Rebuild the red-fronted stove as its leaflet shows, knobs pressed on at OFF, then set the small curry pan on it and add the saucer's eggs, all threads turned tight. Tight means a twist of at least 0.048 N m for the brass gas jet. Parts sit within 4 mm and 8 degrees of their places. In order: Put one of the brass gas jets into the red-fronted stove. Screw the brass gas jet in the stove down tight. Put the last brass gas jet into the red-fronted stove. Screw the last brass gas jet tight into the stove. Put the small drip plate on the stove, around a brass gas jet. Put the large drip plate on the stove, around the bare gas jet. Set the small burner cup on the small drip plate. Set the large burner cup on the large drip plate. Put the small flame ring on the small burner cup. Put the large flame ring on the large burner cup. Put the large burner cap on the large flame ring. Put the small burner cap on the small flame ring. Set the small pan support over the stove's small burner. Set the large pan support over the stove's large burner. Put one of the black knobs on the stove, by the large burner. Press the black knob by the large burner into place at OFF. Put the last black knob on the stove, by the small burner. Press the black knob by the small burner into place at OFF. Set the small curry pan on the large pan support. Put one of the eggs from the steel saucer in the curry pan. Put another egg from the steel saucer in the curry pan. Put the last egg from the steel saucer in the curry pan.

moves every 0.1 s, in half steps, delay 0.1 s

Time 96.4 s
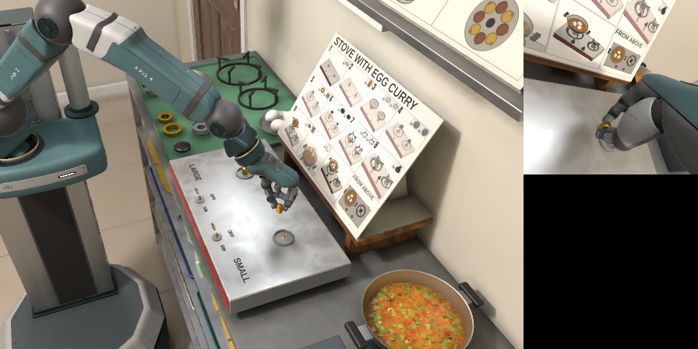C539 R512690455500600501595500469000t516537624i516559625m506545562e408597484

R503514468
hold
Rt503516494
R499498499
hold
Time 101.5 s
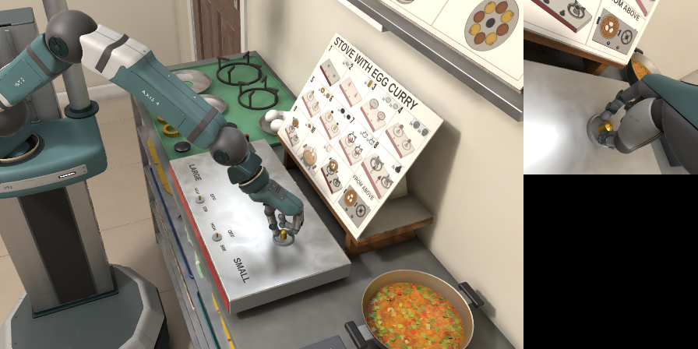C539 R513699446500600500594500465003t508534624i524560625m507545570e412603480

Rt509514497i496487496
Rt512516496i495485495
Rt514512498i496490497
Rt513512497i496490496
Rt513513496
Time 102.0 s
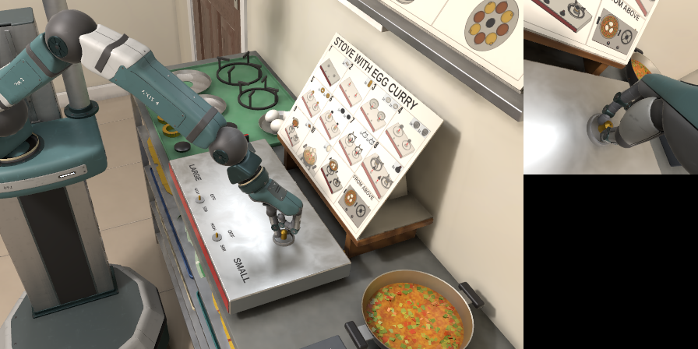C539 R513699446500600500594500465000t508538625i523554625m507545570e412603480

Rt510515494i497488494
Rt508517493
Ri498486494
Rt504517493
Rt503517493i501484494
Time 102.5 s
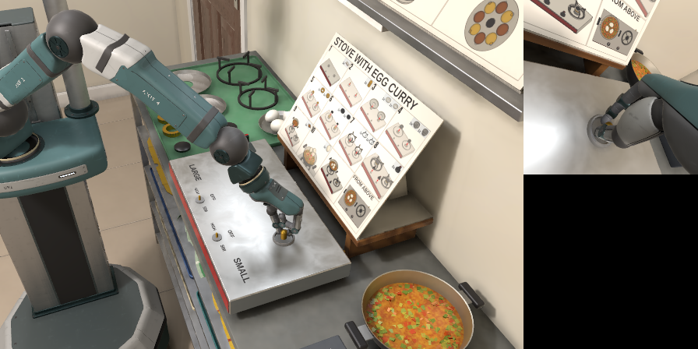C539 R514699447500600500594500465000t519538625i518557625m507545570e413603480

hold
Rt495493501i499502500
R495500497t494486503i498506500
Rt494486503i498507500
Rt491490502i502504500
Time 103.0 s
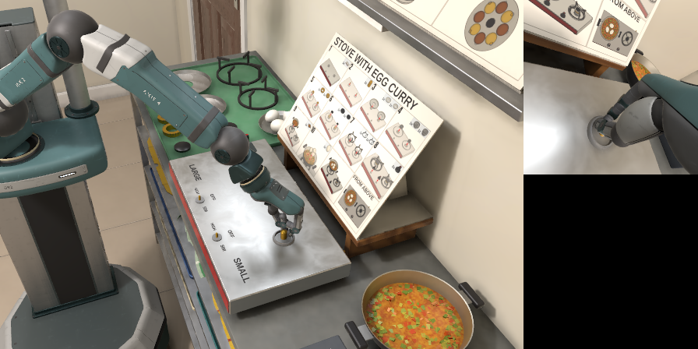C539 R514699447500600500594500466000t522542622i516558625m507545570e413603480

Rt489498500i507500500
Rt488503500i510497500
Rt491505500i509496500
Rt498507500i503493499
Rt507512498i497488497
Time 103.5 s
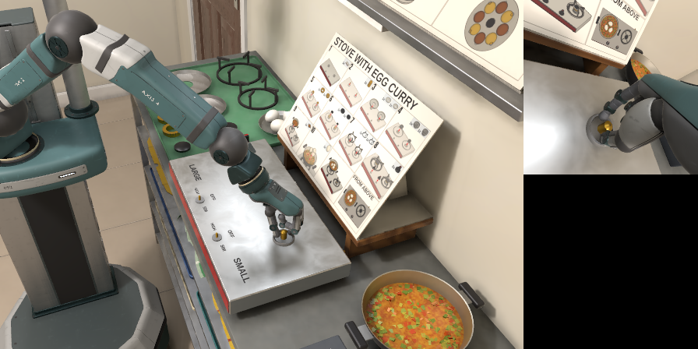C539 R513699446500600500594500465002t506535624i526559625m507545570e413603480

Rt512515497i494484495
Rt514512497i495489496
Ri496490496
Rt513513496
Rt512515495i497489495
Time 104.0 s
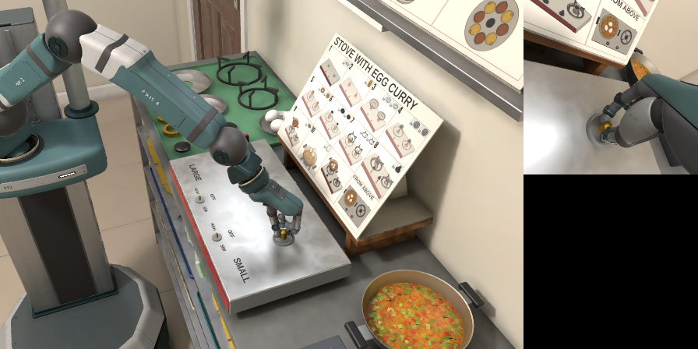C539 R513699446500600500594500465000t508538625i523554625m507545570e412603480

Rt512516494i497487494
Rt511517493
Rt510518493i499485493
hold
Rt507519492i500483493
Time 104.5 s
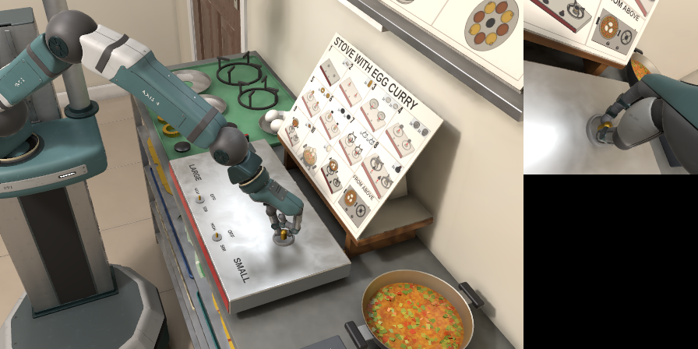C539 R514699446500600500594500465000t514536625i519557625m507545570e413603480

Rt502501499i497500500
Rt502498499i498503500
Rt501496500i499504500
Rt498497499i501503499
Rt493499500i505501500
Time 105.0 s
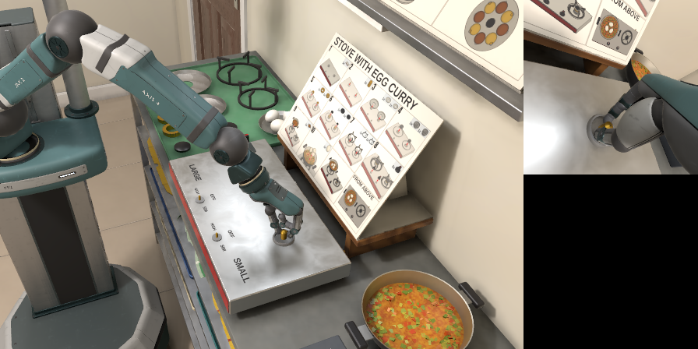C539 R514699446500600500594500465004t517534624i515561625m507545570e413603480

Rt489502500i509498500
Rt490505500i510495500
Rt495506500i505494499
Rt503510499i499491498
Rt510514497i495486495
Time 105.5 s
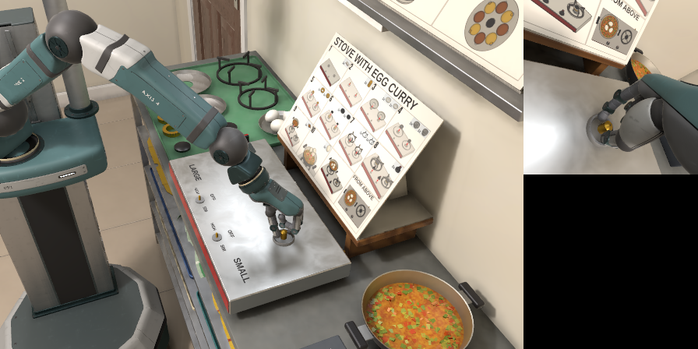C539 R513699446500600500594500465000t506536624i526558625m507545570e413603480

Rt512516496i495485495
Rt513512497i496490496
Rt513512497
Rt513514496
Rt512515494i497488494
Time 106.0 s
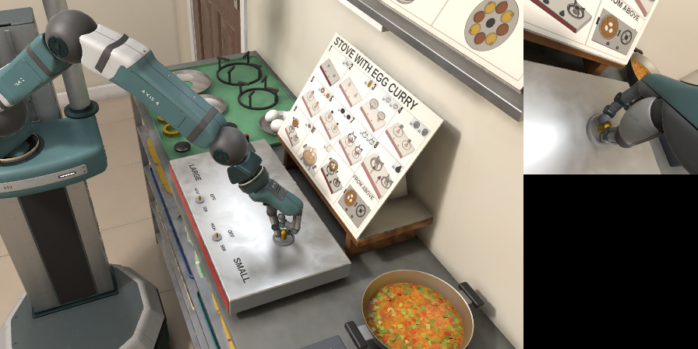C539 R513698446500600500594500465000t509537625i522555625m507545570e412603480

Rt510517494i497486494
Rt510518493
hold
Rt507519492i501483493
hold
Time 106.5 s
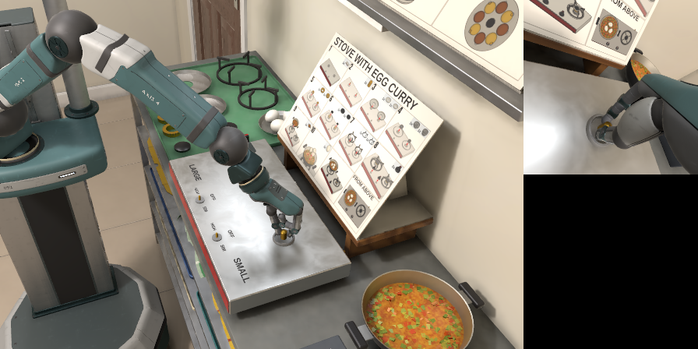C539 R513698446500600500594500465000t516536625i517558625m507545570e413603480

Rt500499499i499501499
Rt498494500i500504500
Rt496494500
Rt493497500i503502500
Rt490500500i508499500
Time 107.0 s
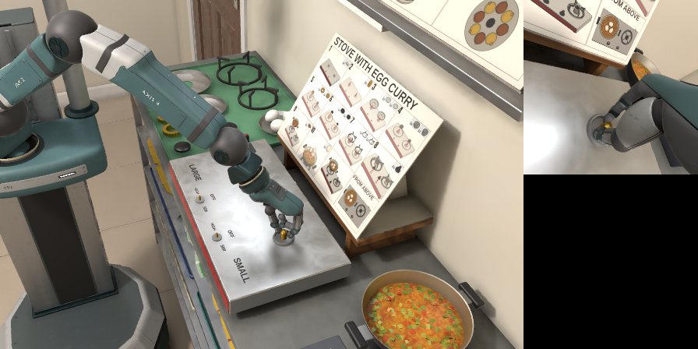C539 R514699446500600500594500465003t519534624i516561625m507545570e413603480

Rt489503500i510496500
Rt492505500i507495500
Rt499509499i501492498
Rt507513498i496488496
Rt512516496i495485494
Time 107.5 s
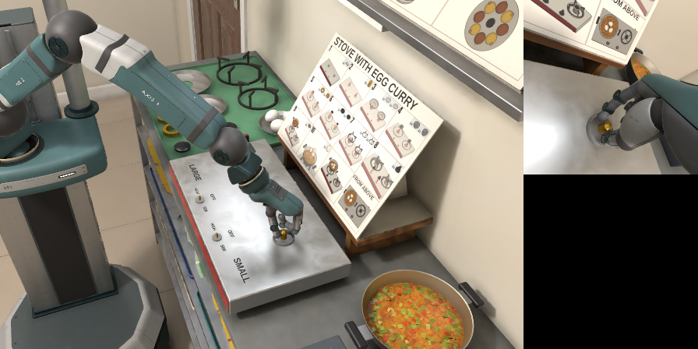C539 R513699446500600500594500465000t506537624i526556625m507545570e413603480

Rt514512498i496490497
Rt513512497i496490496
Rt513513496
Rt512515495i497488495
Rt511517494i498487494
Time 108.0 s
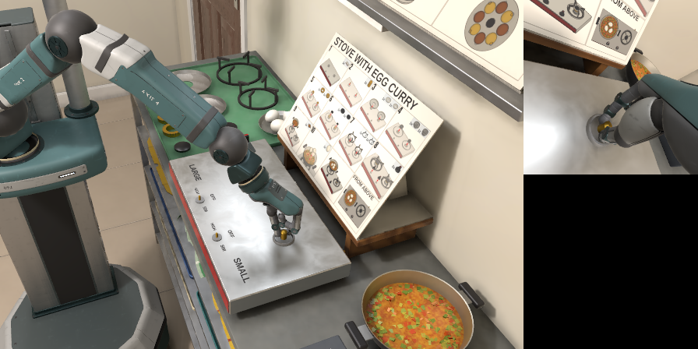C539 R513698446500600500594500465000t510537625i522555625m507545570e412603480

Rt508518493i498486494
Rt506518492i498485493
hold
Rt503517493
Rt496497500i500501500
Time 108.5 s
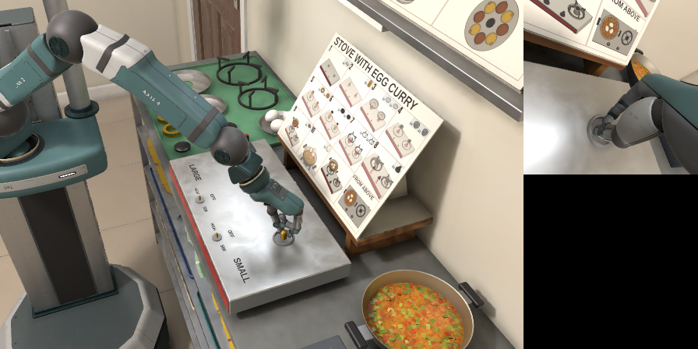C539 R514699446500600500594500465000t521539624i516557625m507545570e413603480

Rt496494500i500504500
Rt496493500i500505500
Rt495496500i502503500
Rt491499500i506500500
Rt488503500i509497500
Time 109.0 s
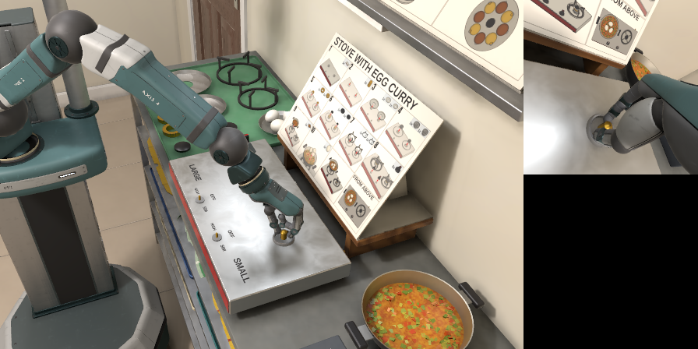C539 R513699446500600500594500465005t517533624i516562625m507545570e413603480

Rt490505500i509495500
Rt497507500i504494499
Rt505511498i498490497
Rt511515497i495485495
Rt514512497i495489496
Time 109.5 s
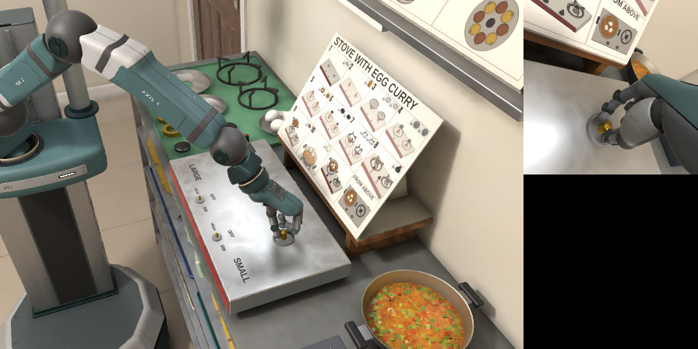C539 R513699446500600500594500465000t506538624i525555624m507545570e412603480

hold
Rt513513497i496490496
Rt511515495
Rt510516494i497488494
Rt508517493i497487494
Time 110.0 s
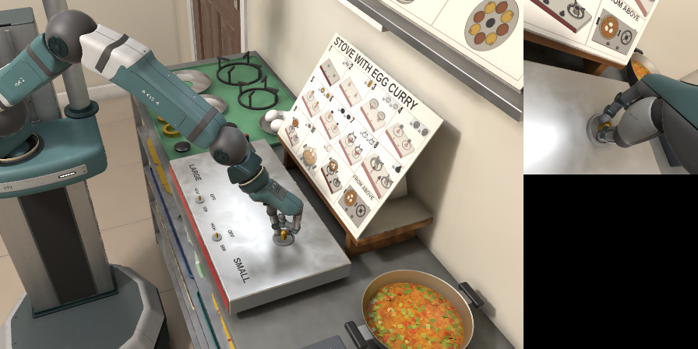C539 R513698446500600500594500465000t514536625i522555625m507545570e412603480

Rt507518493i498486494
Rt504518493
hold
Rt497499500i498501500
Rt497496500i497503500
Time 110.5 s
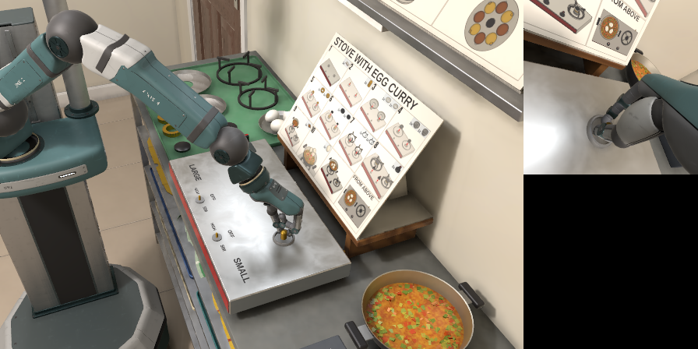C539 R514699446500600500594500465000t520538624i518557625m507545570e413603480

Rt498494500i498505500
Rt497496499
Rt493498499i504502499
Rt490501500i509499500
Rt489504500i510496500
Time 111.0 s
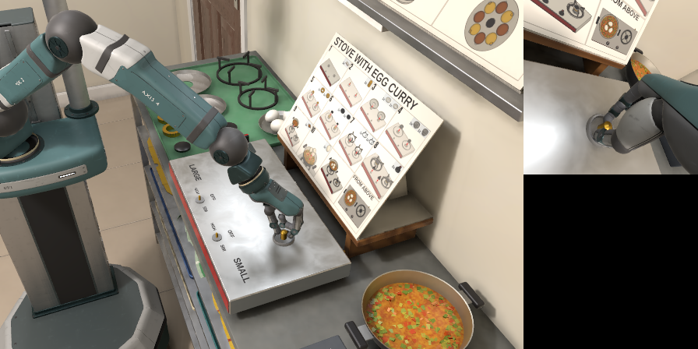C539 R513699446500600500594500465006t516533624i517562625m507545570e413603480

Rt493506500i506494500
Rt501509499i500491498
Rt509514498i496487496
R500500500t512516496i495485495
Rt514512497i496490496
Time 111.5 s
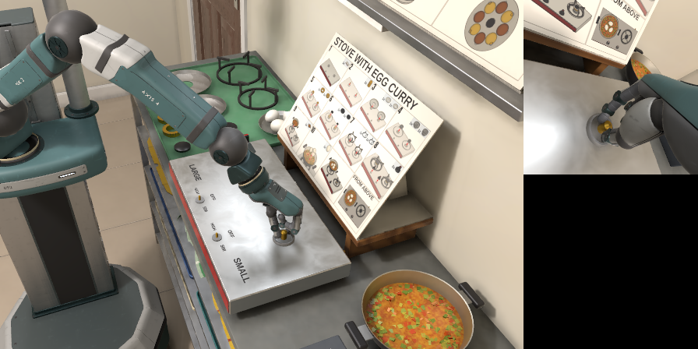C539 R513699446500600500594500465000t507538624i525554624m507545570e412603480

Ri496490496
Rt513513496i496489495
Rt512515495
Rt511516494i497487494
Rt511518493i498486493
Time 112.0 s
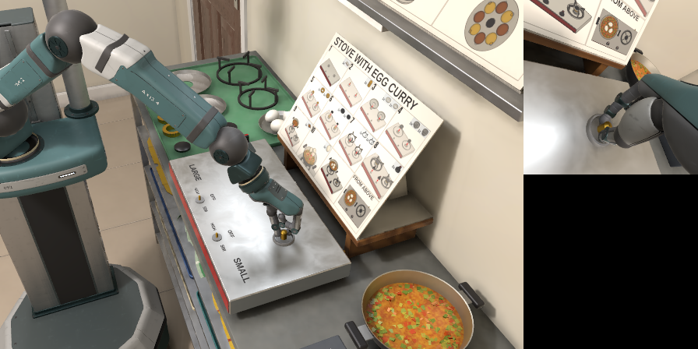C539 R513699446500600500594500465000t510536625i521556625m507545570e412603480

Ri499484493
Rt508519492
hold
Rt500500499i499501500
Rt500496500i499504500
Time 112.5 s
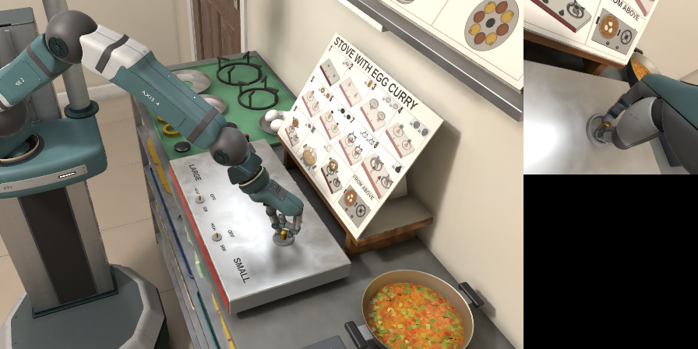C539 R513699446500600500594500465000t518536624i517558625m507545570e413603480

hold
Rt496498499i502502499
Rt492500500i507499500
Rt489502500i510497500
Rt490504500i508496500
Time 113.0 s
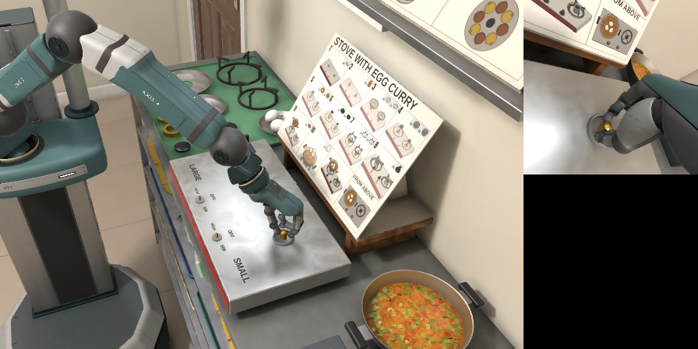C539 R513699446500600500594500465005t514533624i519562625m507545570e413603480

Rt498507500i503493499
Rt506512498i497489497
Rt512516497i494485495
Rt514512497i495490496
hold
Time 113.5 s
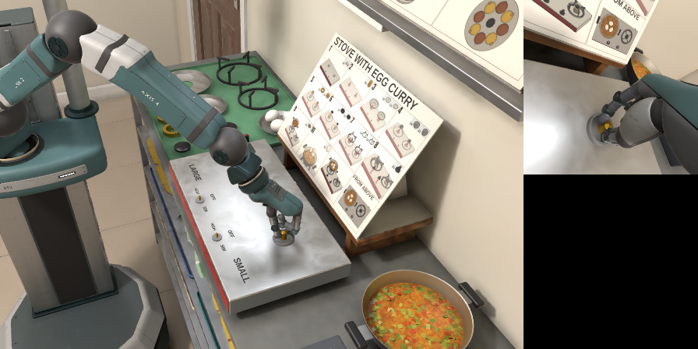C539 R513699446500600500594500465000t507538624i524553624m507545570e413603480

Rt513513496
Rt512515495
Rt510516494i498487494
Rt509517493i498486494
Rt508518492i498484493
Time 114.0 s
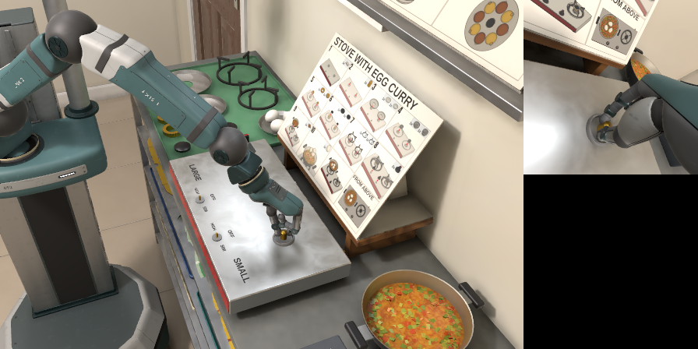C539 R513699446500600500594500465000t513536625i521557625m507545570e412603480

hold
Rt507519493
Rt502501500i497501500
Rt502498500i497504500
Rt502497500i498504500
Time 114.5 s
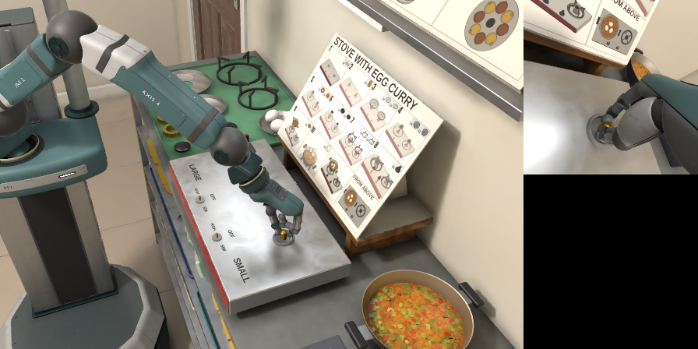C539 R514699446500600500594500465000t515536624i518558625m507545570e413603480

Rt500497499i501503499
Rt494499499i505501499
Rt490501500i509498500
Rt489504500i509496500
Rt494506500i505494500
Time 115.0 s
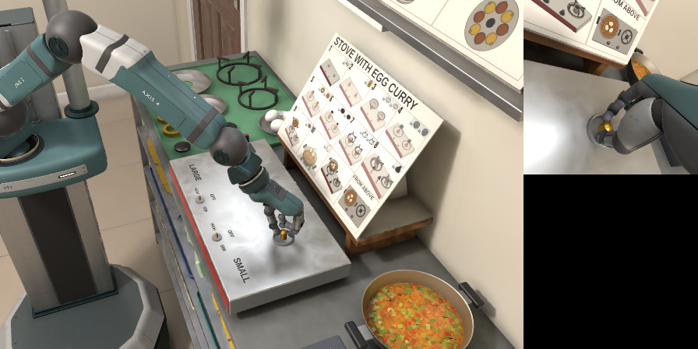C539 R513699446500600500594500465005t511533624i521562625m507545570e413603480

Rt503510499i499490498
Rt510515497i495486496
Rt513516496i495485495
Rt514512497i496490496
hold
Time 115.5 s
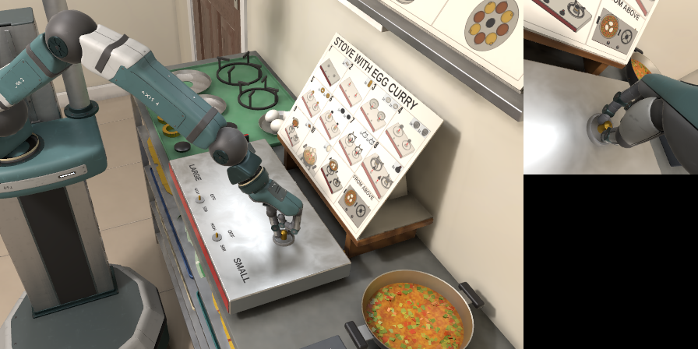C539 R513699446500600500594500465000t507538624i524554624m507545570e412603480

Rt513514495i497490495
Rt512516494i497488494
Ri497486494
Rt509518493
hold
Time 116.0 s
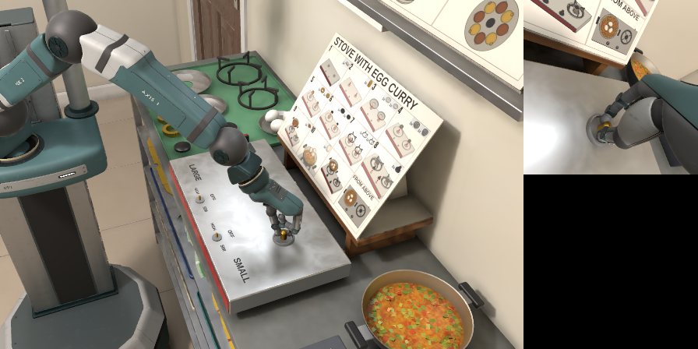C539 R513699446500600500594500465000t514536625i520557625m507545570e413603480

Rt506519492i500483493
Ri501483493
Rt501499499i499501499
Rt500496500i500504500
Rt499496500
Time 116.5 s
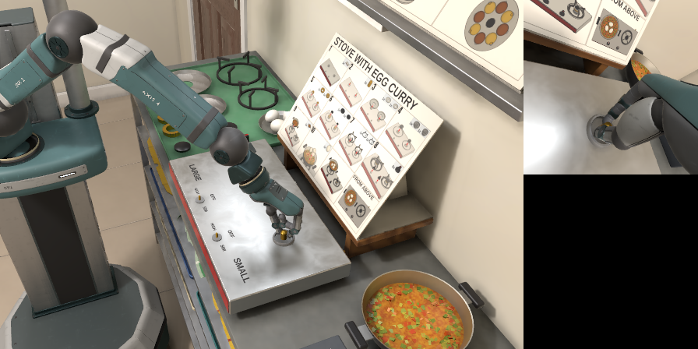C539 R514699446500600500594500465001t518536624i516559625m507545570e413603480

Rt495498500i504502500
Rt491500500i508499500
Rt489503500i510496500
Rt492505500i507495500
Rt499508499i501493498
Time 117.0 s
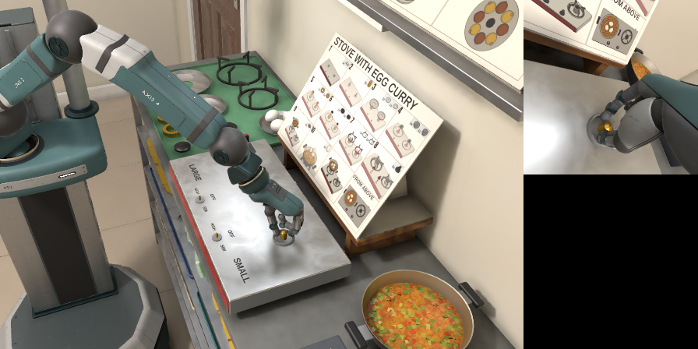C539 R513699446500600500594500465004t509534624i524560625m507545570e413603480

Rt507513497i496488496
Rt511516496i494485494
Rt514512498i496490497
Rt513512497
Rt513513496
